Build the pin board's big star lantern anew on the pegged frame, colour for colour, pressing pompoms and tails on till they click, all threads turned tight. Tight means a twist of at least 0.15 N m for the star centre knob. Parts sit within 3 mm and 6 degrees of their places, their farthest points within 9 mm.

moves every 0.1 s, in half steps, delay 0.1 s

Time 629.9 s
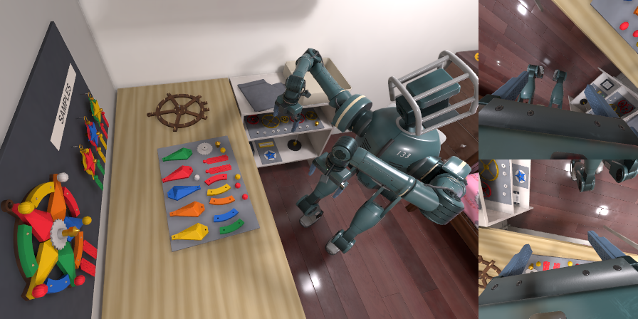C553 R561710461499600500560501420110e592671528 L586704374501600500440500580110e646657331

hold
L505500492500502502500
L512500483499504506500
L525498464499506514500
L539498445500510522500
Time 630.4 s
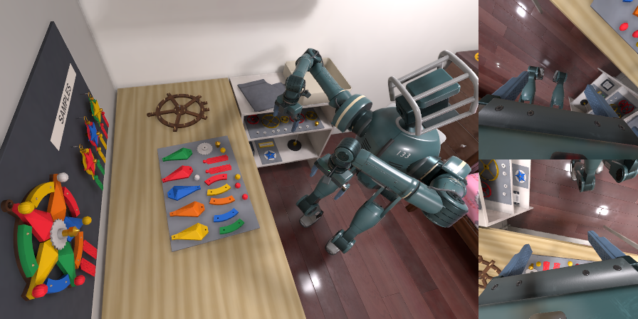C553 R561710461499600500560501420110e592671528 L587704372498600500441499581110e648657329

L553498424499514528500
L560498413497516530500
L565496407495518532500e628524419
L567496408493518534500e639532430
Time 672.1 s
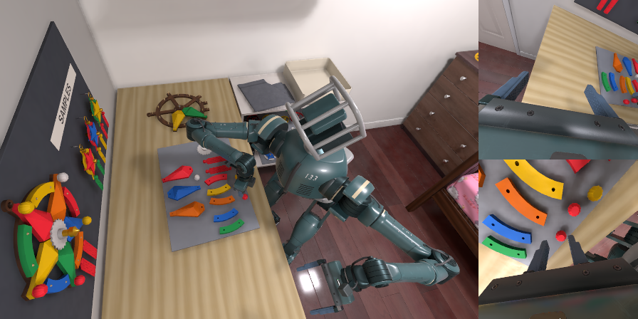C553 R515750392500600500541500591038e461708445 L557717288424564492479487597110e668709302

R506516497
hold
hold
R500500500
hold
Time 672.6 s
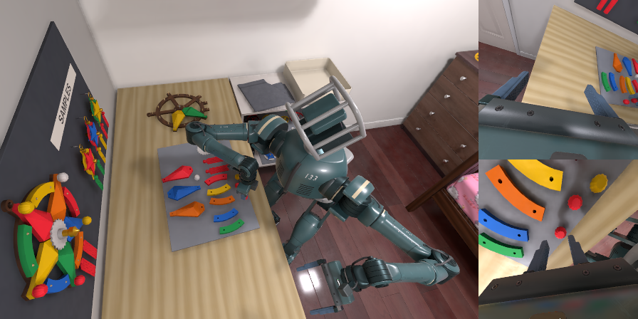C553 R517753391500600500542500591038e461709441 L557717288424564492479487597110e667709302

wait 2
R500510504
R499520510
R499532510
R499540506
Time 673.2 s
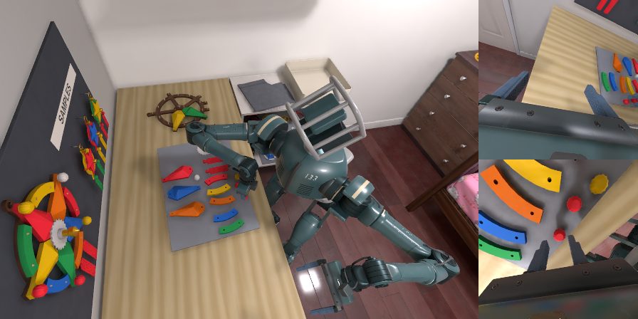C553 R517755392500600499542500591038e461710442 L557717288424564492479487597110e668709302

R500538502
R498530502
R498516500
R500508500
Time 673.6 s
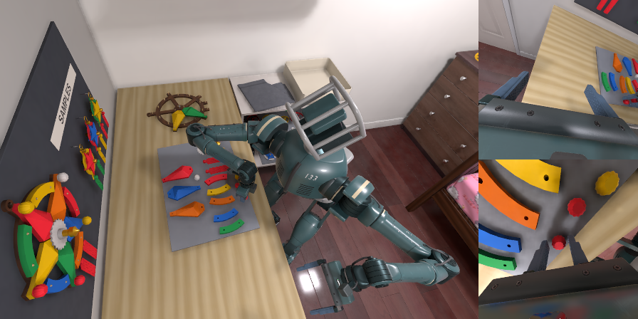C553 R516763392500600500542500591038e461715443 L557717288424564492479487597110e668709302

hold
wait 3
R500500500500500500462
hold
hold
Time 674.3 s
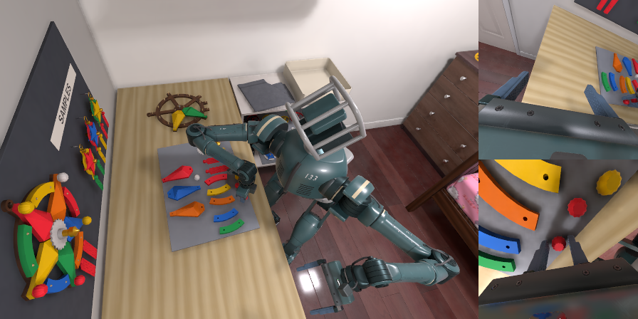C553 R517763392500600499542500591032e461715443 L557717288424564492479487597110e668709302

hold
hold
hold
R500498500
R500488500
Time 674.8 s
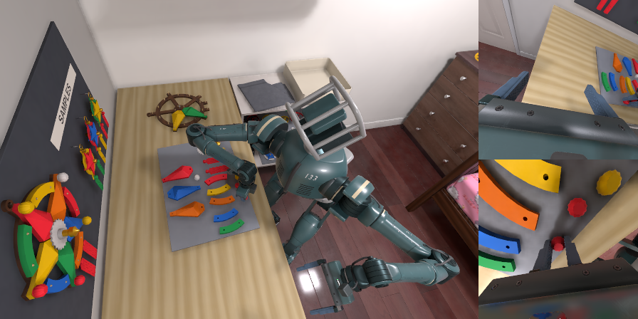C553 R517763392500600499542500591025e461715443 L557717288424564492479487597110e668709302

R500472500
R498450500
R488434501500502500500
R457440508500506500500
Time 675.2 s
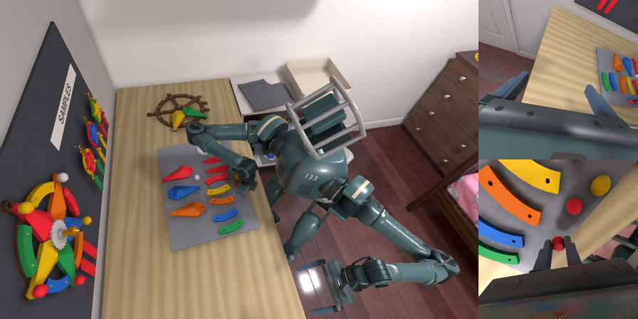C553 R516756392500600499542501591025e461712443 L557717288424564492479487597110e668709302

R426458517500510500500
R405480528500514498500
R396494535500518500500
R399502547500518502500
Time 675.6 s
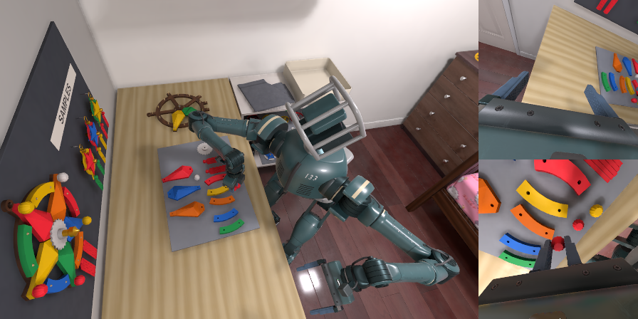C553 R501748396501600499549500587025e462708457 L557717288424564492479487597110e668709302

R408502560500518502500
R415502573500520502500
R422500581500522500500
R428500586502520500500
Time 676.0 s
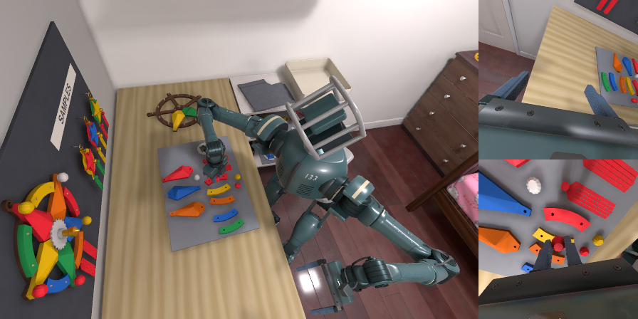C553 R482748409500600499561501580025e469710480 L557717288424564492479487597110e668709302

R434502588502520500500
R436502591502520502500
R437500593500520502500
R437500595500520502500
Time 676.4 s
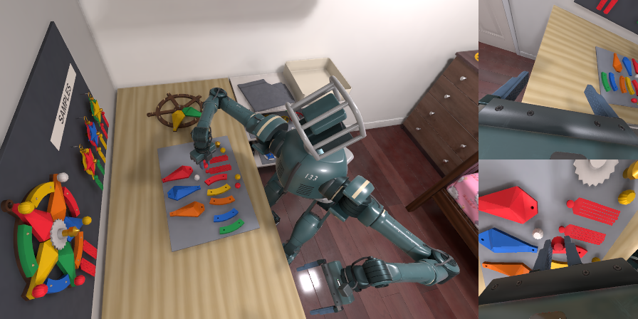C553 R466748430500600499573500569025e486708502 L557717288424564492479487597110e668709302

R437500593500520500500e554498547
R439502593502520500500e547502536
R439502593502520500500
R439502595502520502500
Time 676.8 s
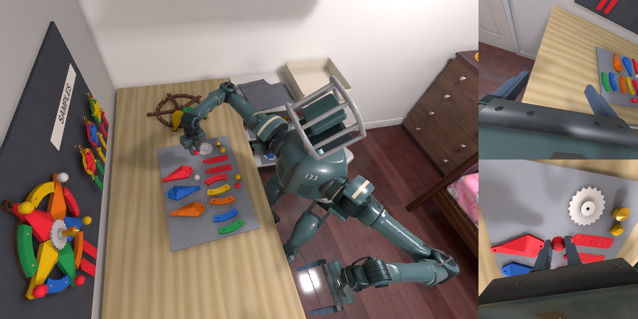C553 R455749447501600499581500559025e494708509 L557717288424564492479487597110e668709302

R439500593502520502500
R437500593502520502500
R437500593502520500500
R439502593500520500500e502504502
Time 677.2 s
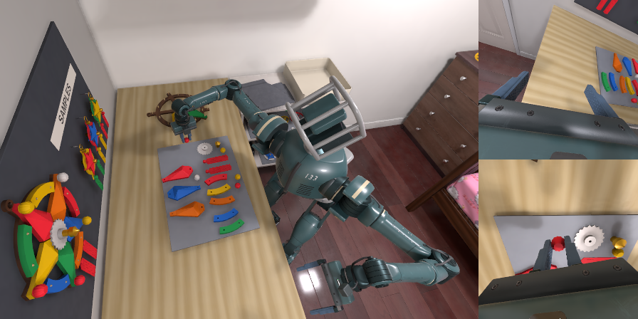C553 R442749466501600499588500547025e500706512 L557717288424564492479487597110e668709302

R439500593502520500500e496506498
R439500593502520502500e487504493
R440502591502518502500
R447514578502516502500
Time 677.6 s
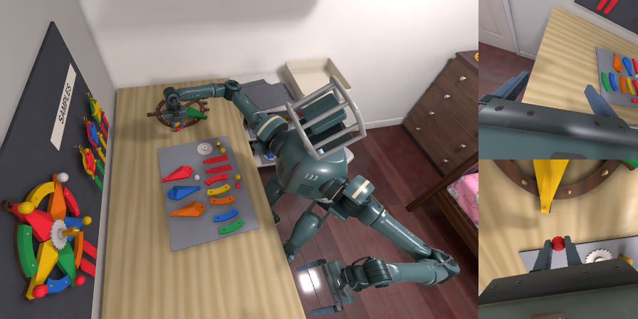C553 R430749485501600499594500533025e499707512 L557717288424564492479487597110e668709302

R458526560502514500500
R475532534502508500500
R489528513
R498518502
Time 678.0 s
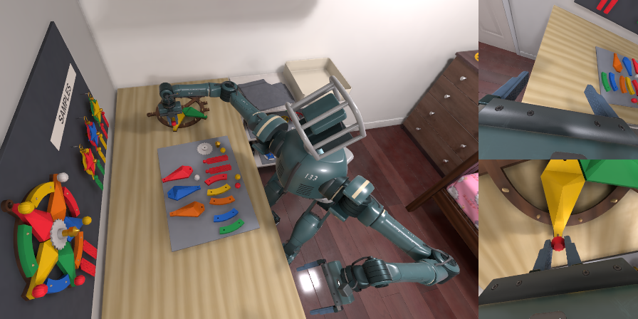C553 R422754496501600500597499526025e496707510 L557717288424564492479487597110e668709302

hold
hold
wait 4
R500502498
R500506498
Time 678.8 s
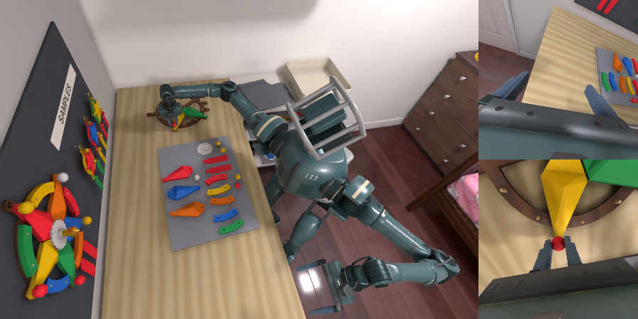C553 R422755496500600500597500526025e496707510 L557717288424564492479487597110e668709302

R502508498
R502508498
R500508498
R500508498
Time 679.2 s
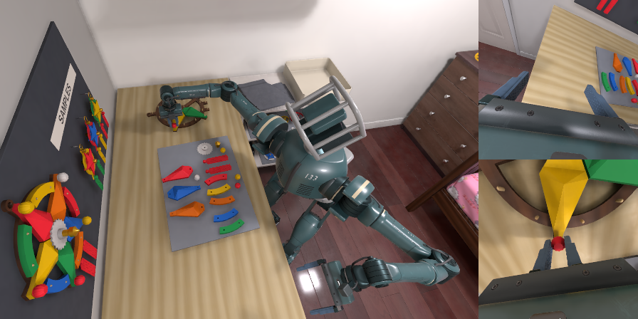C553 R422757496500600500597500526025e496707510 L557717288424564492479487597110e668709302

R500508498
R500510498
R500514498
R500514500
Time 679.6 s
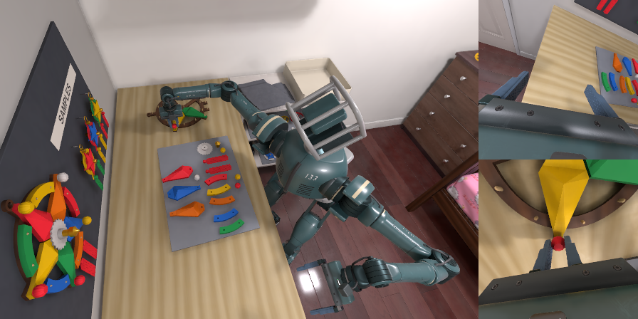C553 R422759495500600500597500526025e496707510 L557717288424564492479487597110e668709302

R500512500
R500510500
R500512500
R500516500
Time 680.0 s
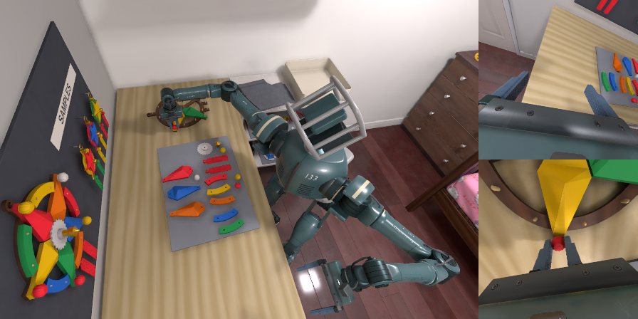C553 R422760495500600500597500526025e496707510 L557717287424564492479487597110e668709302

R500518500
hold
R500512498
R500506498
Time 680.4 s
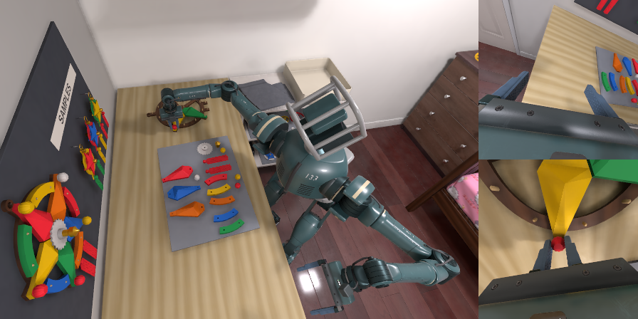C553 R422761495500600499597500526025e496707510 L557717287424564492479487597110e668709302

R500504498
hold
hold
R500500500500500500500
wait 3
R500500500500500500511
R500502498
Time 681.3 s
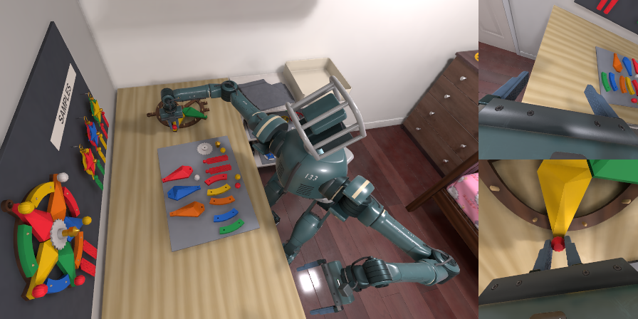C553 R422761495500600500597500526024e496707510 L557717288424564492479487597110e668709302

hold
R502500500
hold
hold
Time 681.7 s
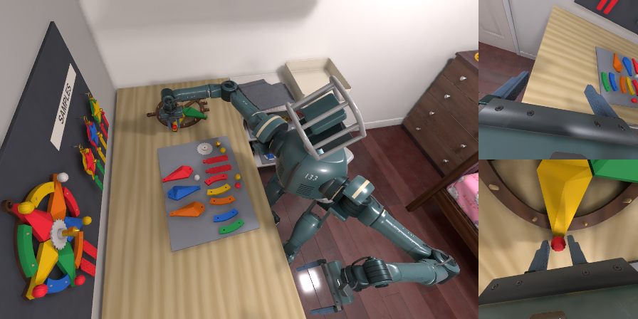C553 R422761495500600500597500526035e496707510 L557717288424564492479487597110e668709302

R500494500
R500484500
R502470496500498500500
R507452487500492500500
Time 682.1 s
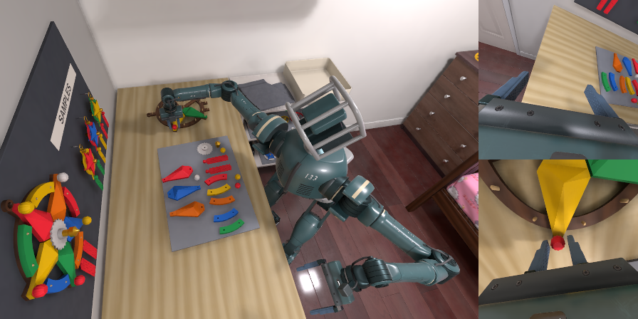C553 R423759495500600500597500526035e497707510 L557717288424564492479487597110e668709302

R516446473500484500500
R528462458500472500500
R537484447498464498495
R541496442498462498500
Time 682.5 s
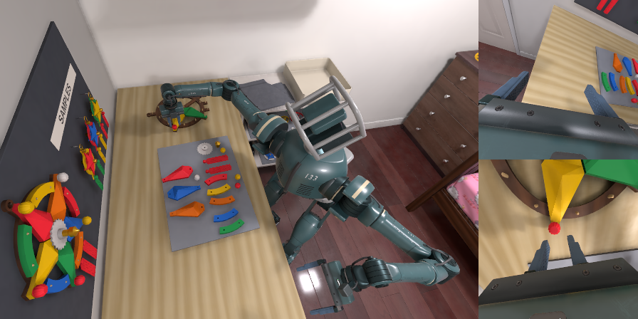C553 R426750490500600500593500537035e498706511 L557717288424564492479487597110e668709302

R541500442500462500500e515504509
R542500440500462500500
R540500439498460500500
R541500442498460498500
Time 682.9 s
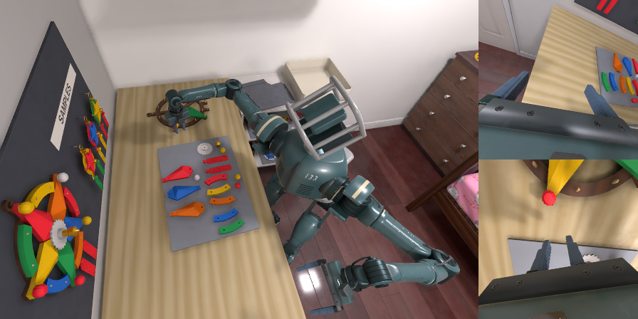C553 R435749478500600500579500561030e501706513 L557717288424564492479487597110e668709302

R541500442498462498500
R542500440498462500500
R540500439498460500500
R541498442500462500500
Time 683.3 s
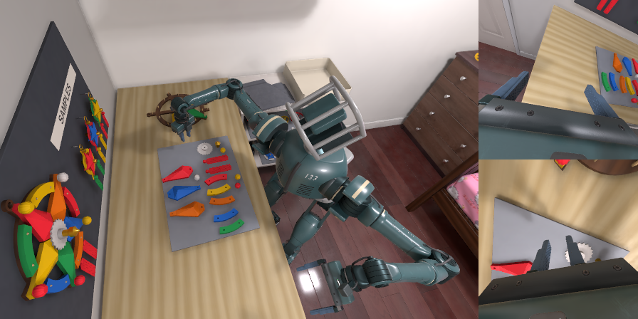C553 R443749466500600500559500581030e502706513 L557717288424564492479487597110e668709302

R541500442500462498500e485510493
R541500442498462500500
R540500439498460500500
R542498440500460500500
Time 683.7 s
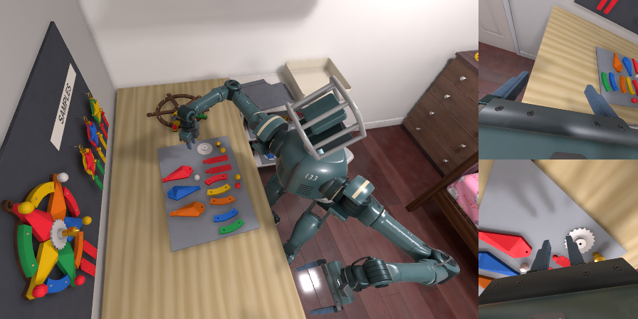C553 R452749454500600500535500594030e499707512 L557717288424564492479487597110e668709302

R541498442500462498500
R541500442498462498500
R541500442498462498500
R542500440498462500500
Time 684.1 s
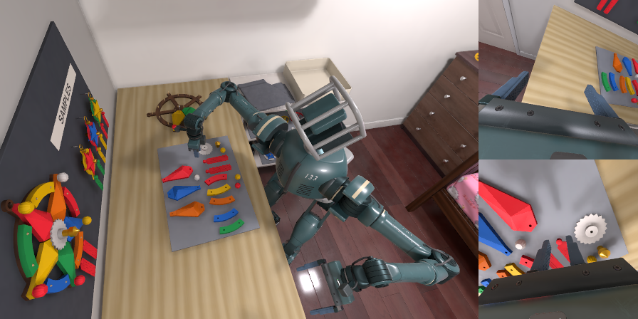C553 R461749442500600500507500600030e494707509 L557717288424564492479487597110e668709302

R539502443500462500500
R537506449500466500500
R530512461500474500500
R518518474498484500500
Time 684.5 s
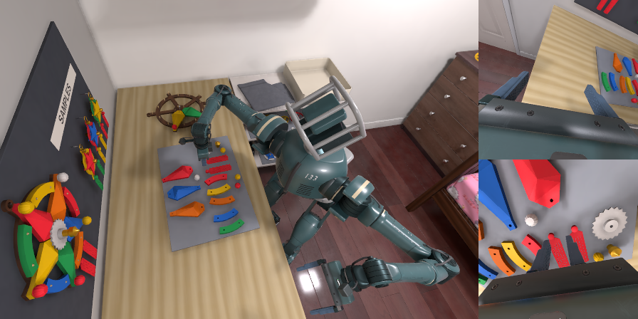C553 R469750431500600500480500598030e487708503 L557717288424564492479487597110e668709302

R509520487498492500500
R502514496
hold
hold
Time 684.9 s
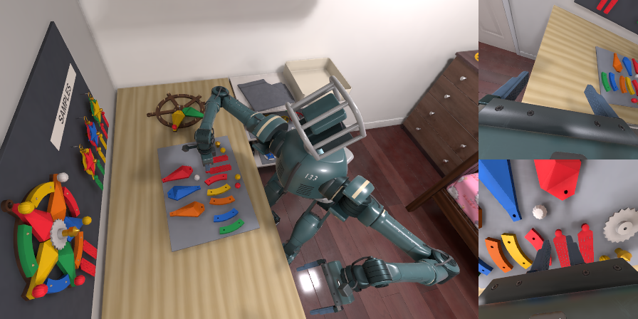C553 R472753427500600499473501596030e485708501 L557717288424564492479487597110e668709302

hold
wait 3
R500510500
R498522500
R498536500
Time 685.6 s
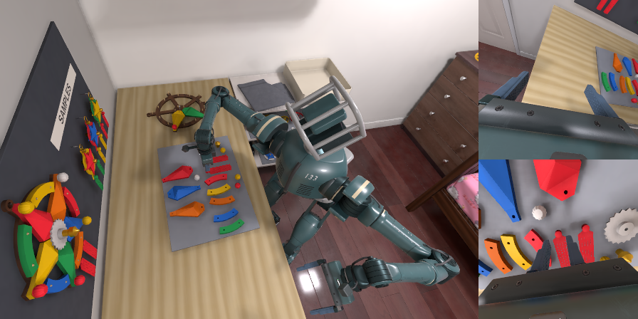C553 R472755427500600499473501596030e485708501 L557717288424564492479487597110e668709302

R498542500
R500538500
R500528500
R500516500
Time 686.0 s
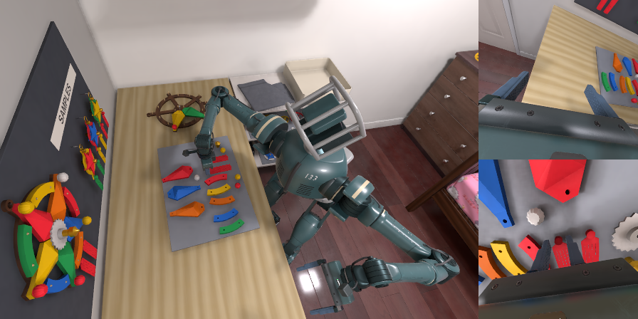C553 R471762427500600499473501596030e485709501 L557717288424564492479487597110e668709302

hold
R500502500
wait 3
R500500500500500500469
hold
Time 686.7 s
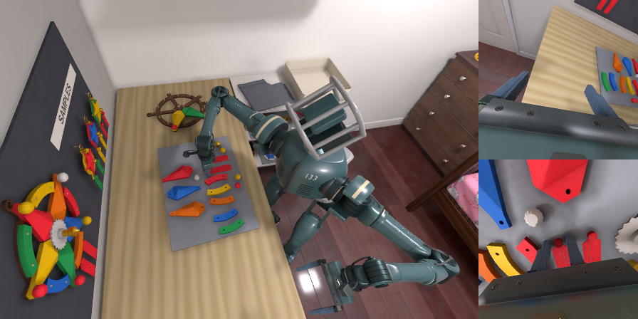C553 R471764427500600499473501596030e485709501 L557717288424564492479487597110e668709302

hold
hold
hold
hold
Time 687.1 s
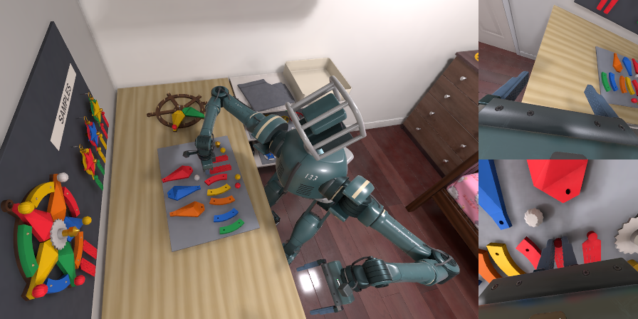C553 R471764427500600499473501596015e485709501 L557717288424564492479487597110e668709302

R500492500
R500480500
R500458502
R499436506
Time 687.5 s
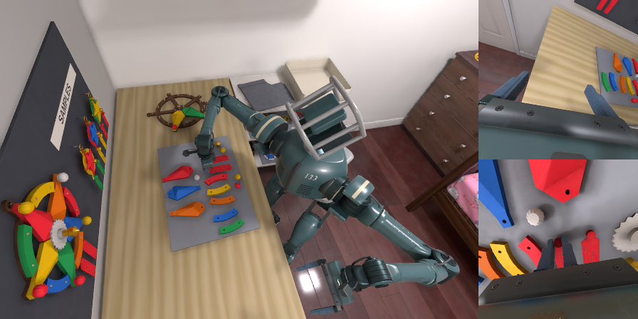C553 R471761427500600499473501596015e485709501 L557717288424564492479487597110e668709302

R497434528
R496450564
R493472596e581496562
R494488610
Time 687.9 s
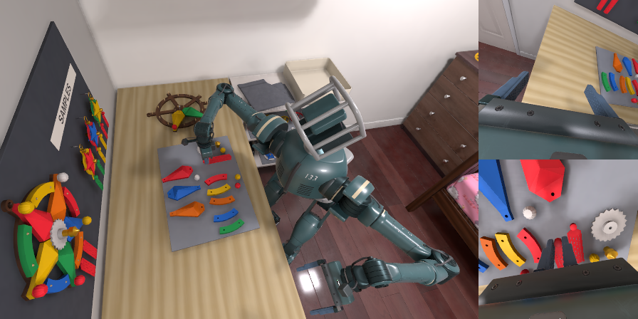C553 R471749436500600499473501596015e490707506 L557717287424564492479487597110e668709302

R494498614
R496502616
R494502616e597502535
R494502616e590508526
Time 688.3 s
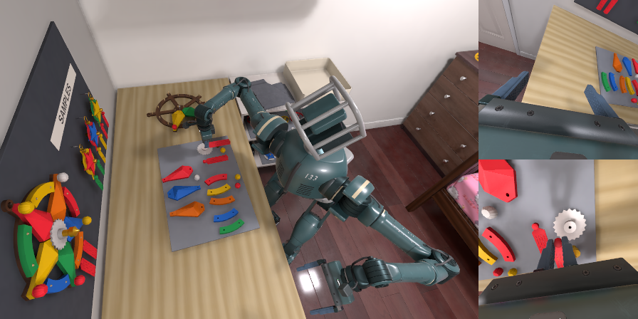C553 R469749459500600499473501596015e512706518 L557717288424564492479487597110e668709302

R494500616
R494500616
R494500616
R493502618502502500500e552504505
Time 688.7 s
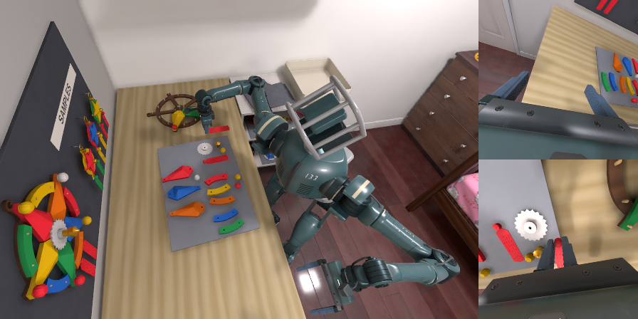C553 R468749483501600499473501596015e529707522 L557717288424564492479487597110e668709303

R496502616e538504501
R494500616e528502501
R494500616e522498500
R494500616e512502501
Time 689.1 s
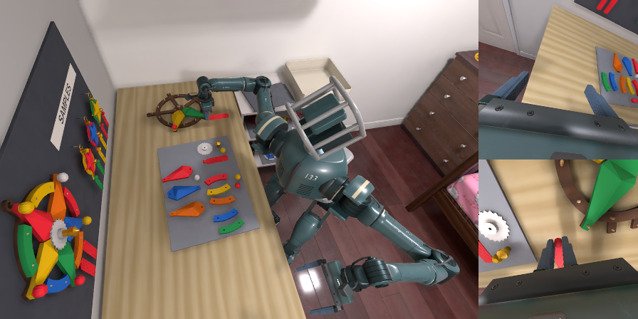C553 R466749507501600499474501597015e538708522 L557717288424564492479487597110e668709302

R496500616 Le500496500
R494504614
R495518596
R496536570
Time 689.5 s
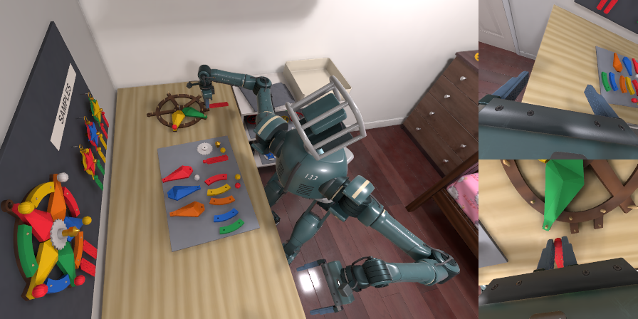C553 R465750531501600499474501597015e539708522 L557717288424564492479487597110e668709302

R496550540
R497546516
R498528502
R500512498
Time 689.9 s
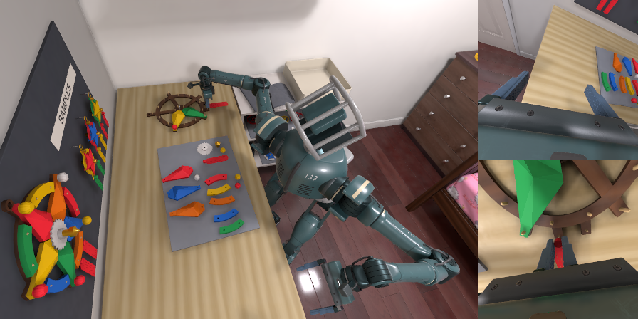C553 R464759538501600499474501597015e537709522 L557717288424564492479487597110e668709302

hold
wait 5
R500502500
R500506500
R500508502
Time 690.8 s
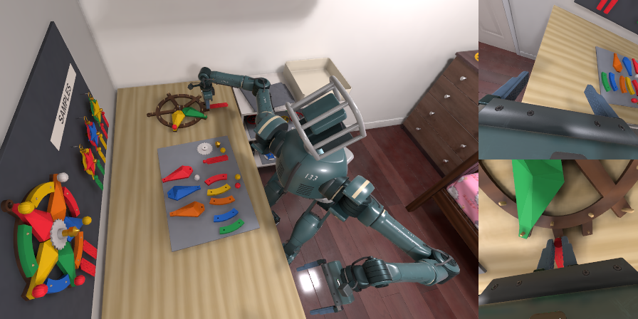C553 R464759538501600499474501597015e538710522 L557717288424564492479487597110e668709302

R500508502
R500508500
R500508500
R500508500
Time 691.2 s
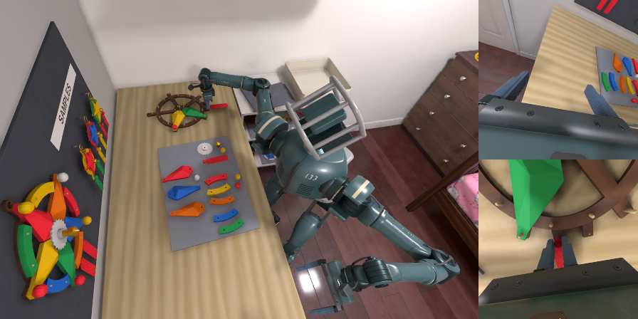C553 R464761538501600499474501597015e538710522 L557717288424564492479487597110e668709302

R500508500
R500510500
R500512500500500500500
R500510500
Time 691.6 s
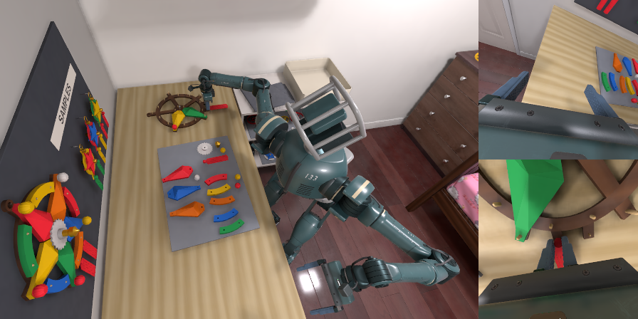C553 R464763538501600499474501597015e538711522 L557717288424564492479487597110e668709302

R500510500
R500514500
R500518500
R500520500
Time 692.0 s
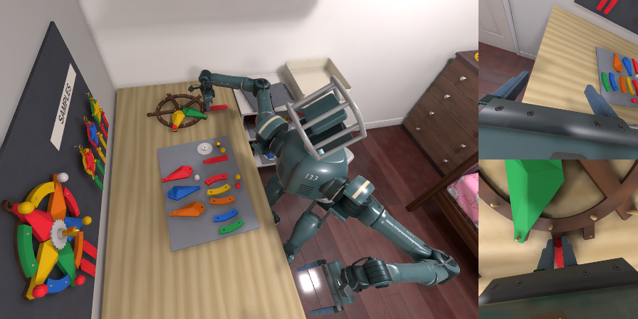C553 R464764538500600500474500597015e538711522 L557717287424564492479487597110e668709302

hold
R502516500
R502510500
R502504500
R500502500
